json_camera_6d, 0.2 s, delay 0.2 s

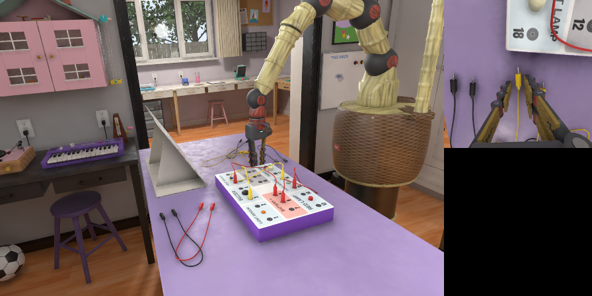R 153 69 1166, 6 94 34, -89 20 -40, 26. Base. Camera 490, -6 -94 -34
{"arm": {"position": [0.153, 0.069, 1.166], "rotation": [0.443, 0.280, -0.852, -0.895, 0.199, -0.400], "gripper": 0.026}, "base": [0.000, 0.000, 0.000]}

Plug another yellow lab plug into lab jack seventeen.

{"arm": {"position": [0.153, 0.070, 1.166], "rotation": [0.444, 0.278, -0.852, -0.895, 0.196, -0.402], "gripper": 0.010}, "base": [0.000, 0.000, 0.000]}
